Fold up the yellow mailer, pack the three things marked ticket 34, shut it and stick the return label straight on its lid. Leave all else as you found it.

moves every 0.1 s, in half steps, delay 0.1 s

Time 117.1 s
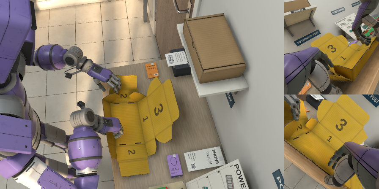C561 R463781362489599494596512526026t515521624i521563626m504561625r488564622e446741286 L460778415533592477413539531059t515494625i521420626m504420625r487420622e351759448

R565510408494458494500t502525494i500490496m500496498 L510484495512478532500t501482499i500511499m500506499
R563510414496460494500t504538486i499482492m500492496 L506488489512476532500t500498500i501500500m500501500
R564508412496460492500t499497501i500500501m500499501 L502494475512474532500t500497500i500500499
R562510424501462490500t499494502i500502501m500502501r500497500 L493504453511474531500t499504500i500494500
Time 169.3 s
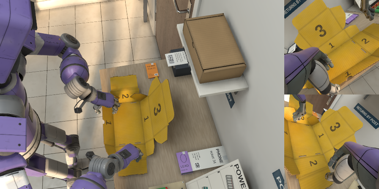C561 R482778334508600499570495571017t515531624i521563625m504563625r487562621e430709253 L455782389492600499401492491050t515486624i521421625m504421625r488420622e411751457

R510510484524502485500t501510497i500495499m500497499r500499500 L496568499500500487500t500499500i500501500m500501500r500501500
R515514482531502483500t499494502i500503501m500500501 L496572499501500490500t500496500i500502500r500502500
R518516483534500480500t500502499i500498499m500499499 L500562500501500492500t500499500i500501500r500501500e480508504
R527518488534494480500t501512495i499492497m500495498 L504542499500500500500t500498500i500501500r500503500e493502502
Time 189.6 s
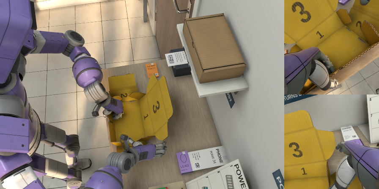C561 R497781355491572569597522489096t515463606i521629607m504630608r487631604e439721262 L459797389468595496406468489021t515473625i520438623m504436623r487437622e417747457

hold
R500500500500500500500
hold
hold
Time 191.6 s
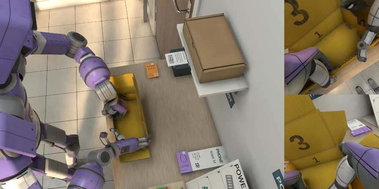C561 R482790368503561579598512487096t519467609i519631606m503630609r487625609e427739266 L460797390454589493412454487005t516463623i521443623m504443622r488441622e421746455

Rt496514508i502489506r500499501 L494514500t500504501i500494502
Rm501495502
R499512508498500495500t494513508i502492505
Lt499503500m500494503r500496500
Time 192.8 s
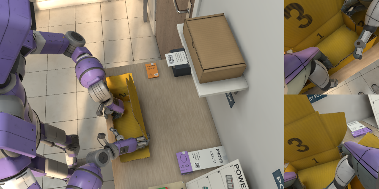C561 R481790368504561579599509488096t522467610i519627608m503628610r488623611e425741266 L459797389463593494408463485020t515472624i521438624m504437624r488431621e419747456

R499512508498498495500t493505503 L487516500503498484500t500505500i501477502m499479503r500497500
Ri502497503 L487510500503496484500t500503500m500482503r500501500
Rt493504503 L491488501504496482500t500507500i501474501m500478502r500496500
Rt493504503i502497503 L497460501505498480500i501477500m500481501
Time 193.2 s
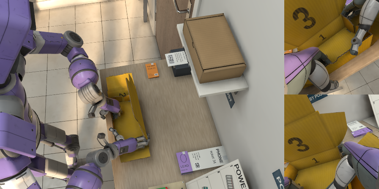C561 R481790368504561579599509488096t522466609i519629608m504629610r488623611e425741267 L456796389476597495405476482036t515476624i521426625m504424625r488428622e416748457

Rt493504502i502497502 L506426502505502474500i500491499m500491500
Rt493504502i501498501m500499500 L508408503503508472500t500501500i499499499m500502499r500499500e519474513
Rt493503502 L511432506496518473500i499510500m500510499
Rt493503502 L514470509493526478500i500514500m500512499
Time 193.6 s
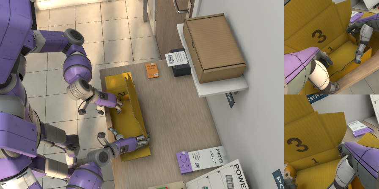C561 R481790368503561579599509489096t522464607i520628609m504628610r488623611e426741267 L458781389495600497401495485055t515481624i521410625m504412626r488425622e417746459

Rt494505503 L513492511490532480500i500514501m500512500
R502510501 L514494509488534479500t501495500i500501501m501500500r500497500
L512496508487534481500t502482496i500506499m500502499r500499500
Rt494507504i500496502 L514496509488534479500t500501500i500502500m500501500r500501500
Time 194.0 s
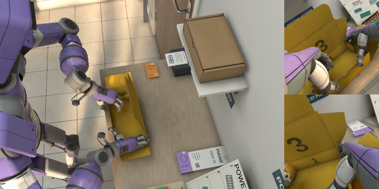C561 R481790368503561579599509489096t522464607i520628608m504628610r488623611e425741267 L461778391509599490401509507042t515478624i521421626m504421625r488423622e412740469

Rt494508506m500498501 L514496509488534479500t500493498i500510498m500507499
Rt494509506i500495503 L515494511488534479500t499510502i500501501m500503501
Rt494512508i500494504m500497502 L513494511487534481500i500499500m500501500
Rt494511507m500497501 L515494511488534479500
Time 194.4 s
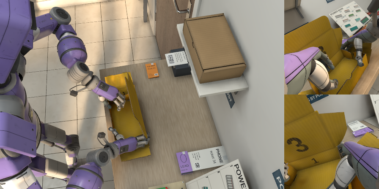C561 R481790368503561579599509489096t522464608i520627609m504627610r488623611e425741267 L464777392519596479408525529033t515475624i521428625m504426625r488425622e403733478

Rm500497501r500499501 L512494515486532478500i500499500
Rt493508505i501496503m500498501 L511492523484532478500
Rt493506504i501497502m500499501 L506488538482530479500t500501500
Rt493505502i501498501 L502486551480528478500
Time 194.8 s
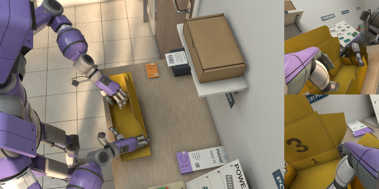C561 R481790368503561579599509489096t522466609i520627609m504627611r488622611e426741267 L467775396527590466421541546039t515480624i521426625m504425625r488425622e396726485

Rt493503502i501498501m501500500 L495484564478528478500
Rt493503502i501499501 L491482571475528479500
Rt493504503i501498501 L489482575475528479500
Rt493506504 L489482575475526479500
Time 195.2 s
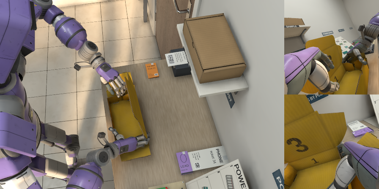C561 R481790368503561579599509489096t522465608i520628609m504628610r488622611e426741267 L466771408532579447439559552040t515481624i521426625m504425625r488425622e385719489

Rt493504503 L491482575475526479500
Rt493504502 L494482572475526479500
L494482572475526479500
Ri500498501 L494482572475528479500
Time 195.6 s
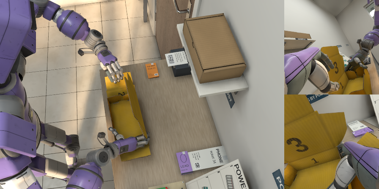C561 R481790368503561579599509489096t522464608i521628609m504628610r488622611e426741267 L464767423531564429459576550040t515481624i521426625m504425625r488425622e381718490

Rt493506504i500498502 L493484570475528479500
Rt494508505i500496503m500498501 L495488570477528480500
Rt494509506 L499510565491526484500
Rt494508505 L505536554508524490500
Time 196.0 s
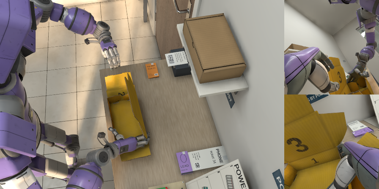C561 R481790368503561579599509489096t522464608i520628609m504628610r488622611e426741267 L462763437525547416480588543040t515481624i521426625m504425625r488425622e386723488

Rt493507504 L510560533524518498500
Rt493505503i501497501 L514572513535512503500
Ri501498501m500499500 L514572503538508507500
L513568500536504506500
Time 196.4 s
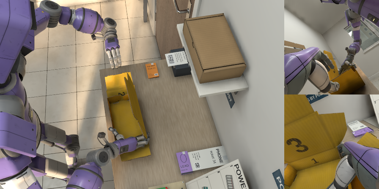C561 R481790368503561579599509489096t522464608i520627609m504627611r488622611e426741267 L463776444516561423487579560040t515481624i521426625m504425625r488425622e395728484

Rt493507504i501497502 L510550501526502505500
Rt494508505m500498501 L506532502518502504500
L504514501
Rt494509506i500495503
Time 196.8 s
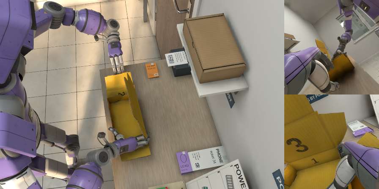C561 R481790368503561579599509489096t522465608i520627609m504627610r488622611e426741267 L464785445513574434486567573040t515481624i521426625m504425625r488425622e398729483

hold
hold
Rt493507504i501496502
Rt493506504i501497502
Rt493505503i501498502m500499501 L500504494t500502500i500498500m500498500r500498500
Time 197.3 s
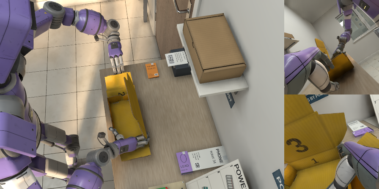C561 R481790368503561579599509489096t522465608i520627609m504627610r488622611e426741267 L464786445513574434486567573040t515481624i521426625m504425625r488425622e399729483

L500508481500498500500
L502498465t500504500i500496500m500497500r500497500
Rt493504502i501498501 L506476451500498500500
Rm500499500 L511460443t500504500i500496500m500496500r500496500
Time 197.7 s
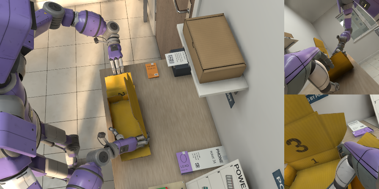C561 R481790369503561579599509489096t522465608i521627609m504627611r488622611e426741267 L464786441513574434485567573044t515483624i521424625m504424625r488423622e398729483

Rt493503502i500499501m501500500 L514460435
Rt493504503i500498501m500499500 L515470431t500503500i500497500m500496500r500496500
Rt493507505i500496502 L516480427m500493501
Ri502495503m500498501 L518494422500500500500m500489502
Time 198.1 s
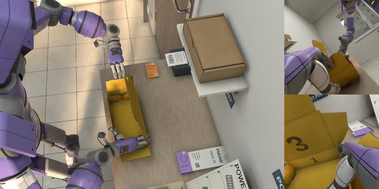C561 R481790368504561579599509488096t523464607i519629608m504628610r488622611e425740267 L467779430514574435484567573048t515486624i521420625m504427624r488420622e396726485

L523504421m500487502
Rt492509506i504493506m500496502 L520516429506502502500m500487501
Rt491511507i504491507 L516522436510504501500m500486501
Rt491509506i504491507 L511522449518504502500m500484501
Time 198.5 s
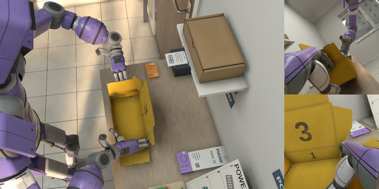C561 R482789366503561580599511488096t525464607i517633604m503629609r488622611e426739265 L471778417515574434484568572049t515488624i521422625m504425625r488418622e399729482

Rt491507504i504492506m501496502 L507524449530504506500i500488502m500482502
Rt491507505 L505526447539504509500i500484502m500478503r500495500
L504528451544504509500i500480502m500475503r500493501
Rt492508506 L505528455542504508500t500499500i500479502r499493501
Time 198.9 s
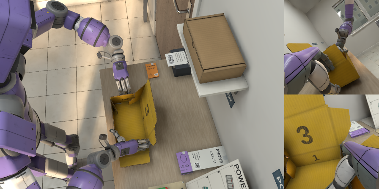C561 R483790365505562579598511486096t524463606i514635602m501631608r485624610e425739265 L472783413512584448481554582042t515488624i521432624m504429623r488423621e403727482

Rt494509506i506489509 L507530468544502509500i500477502m500477503
Rm501495502 L504526489542500508500t500497500i500493500m500508500r500503500
Rt493510507i503492505 L501520496538500507500i500501500m500516500r500505500
Rt493511507i503493505m500496502 L501518498533500507500t500496500m500502499
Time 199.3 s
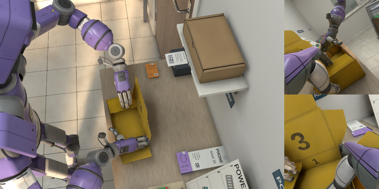C561 R481790368504561579599510488096t523464607i518629607m504629610r487623611e425741267 L473788407506596473481527594064t515487624i521409626m504406626r487417622e412721481

Rt493511508i502493505m500496502 L504516501527498507500i500510500m500496499r500499500
Rt493512508 L503514503521498505500t500497500i500511500r500497500
Rt493513508i502492505m500495502 L501516504518500504500t500497500i500498500
Rt492510506i502494504m500496501 L500514506513500505500
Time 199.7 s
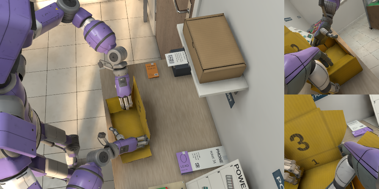C561 R481790368504561579599510488096t524465608i518628609m504628611r487622611e426741267 L473791408502600492479508597056t515483624i521416626m504409625r488419622e418716479

Rt492508505i502496503m500497501 L500512506511500504500t500497500
Rt492506503i503497502m500498500 L500510506508500503500t500497500
Rt492505503 L499508504i500499500
Rt492504502i503497502m500498501 L499508504t500497500
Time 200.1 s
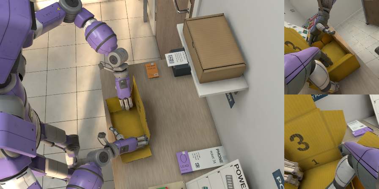C561 R481790368503561579599510488096t524466609i518628609m504628610r487622611e426741267 L472793409501600500479500598055t515480624i521411626m504408625r488418622e420715478

Rt492506504 Li500499500
Rt492508506i502495504m500497502 Lt500498500i500499500
Rt492509506i502494504 Lt500499499i500501500m500501500r500497500
L499502502501500503500t500495499i500504500m500503500
Rt492507504i502496503
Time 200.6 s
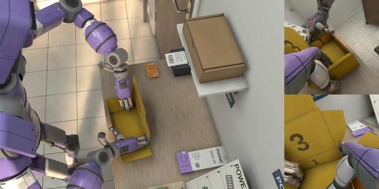C561 R481790368504561579599510488096t524465608i519628609m504628611r487622611e426741267 L472794409501600501480499598052t515476624i521410626m504408625r488417622e420715478

Rt492505503i502497502m500498501 L501502503r499500500
Rt492504502i502498501m500499500 Lt500498500i500504500m500502500r500501500
Rt492503502i502498501 L501504504
Rt494503501 Lt500498500i500505500m500502500
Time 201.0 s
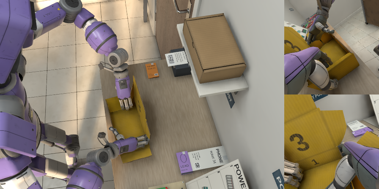C561 R481790368504561579599509488096t523465608i519628608m504628611r487622611e426741267 L472794409500600501480499598046t515472624i521411625m504411625r487415622e420715478

R503506499499498497500t494502501i502499501m500499500r500502499 L500504506m500502500r500501500
R505500498499496504500t494501501i502500501m500500499r500505496 L499504508496498499500i500505500m500502500
R510492495500492513500t494500500i502501500m499501499r500507494 L499504510488500498500t500498499i500505500
R520482490500488519500t493502502i501500500m499500500r500497502 L498504512484500497500i500505500m500502499r500501500
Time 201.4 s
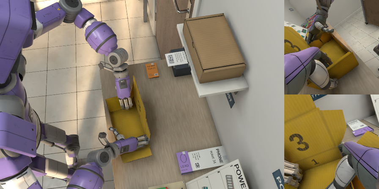C561 R481790368502561579599512489096t522465608i520628608m505628610r487624610e427740267 L472795410500600500479500598043t515470624i521412625m504412625r488416622e420716479

R547478474496490518500t496508506r500489508 L499502508484500497500m500502500
R572474457492492512500t498512509e561420489 L499502508488500498500t500499500
R576468446486492504500t499512508r500489508 L501502504492500499500
R560460442480490495500r500489507 Lt501498500i500503500
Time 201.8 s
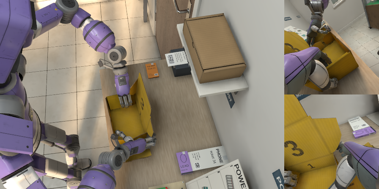C561 R490786364489562577597523495096t515471613i521628608m504628610r488618615e437728265 L472795412503599490480510597040t515470623i521415625m504414625r488416622e415718480

R527452446475486487500r500489505 Lt501496499i500504500m500501500r500501500
R500446451470486481500t500502502r500487502 Lt501495499m500502500
R472462463477490475500t500503502r500489501 Lt501494499i500505500
R461476472486494468500t500504502r500488500 Lt501493499i500506500m500502500r500501500
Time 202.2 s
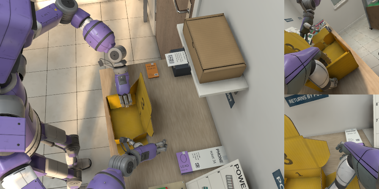C561 R497777352488575565599515500096t515479618i521628608m504628610r488604621e440714260 L472795412503599488480512597039t515469623i521415625m504415625r488417622e415719481

R451496481495498465500r500488500 Lt501492498i500507500m500503499r500502500
R451506490502502463500t500505503r500488500 Lt501491498i500508500
R447514495507504462500r500488500 Lt501491497i500508499m500504499r500503500
R446516496509504461500t500505502r500488500e449532489 Lt501491497i500509499r500503500
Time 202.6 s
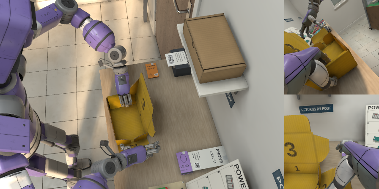C561 R489775347506579561600491502096t515484621i521628608m504628610r488588621e429715254 L472795412503599488480512597032t516465622i521418626m504418625r488419622e415719481

R446516503507502462500t500508502r500488500 Lt501491497i500509499m500504500r500504499
R442516516504500463500t500512502r500495500 Lt501492498i500509499m500503500r500504499
R438512546496494467500t500508501r500495500 Lt501492498i500509499m500503500r500504499
R437506578489490471500t500502501 Lt501491498i500510499m500503500
